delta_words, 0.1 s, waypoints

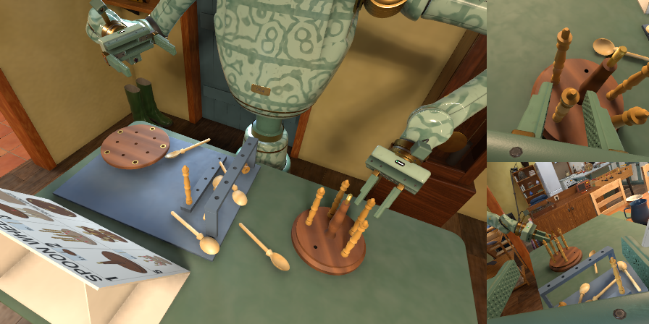R -196 271 605, 71 7 -70, -70 15 -70, 110. L 296 451 351, -52 67 -52, -70 0 71, 34. Camera 581, 4 69 72, 100 -6 0

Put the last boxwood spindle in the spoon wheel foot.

R away 1 L right 5 up 5 away 5 tipaway 1
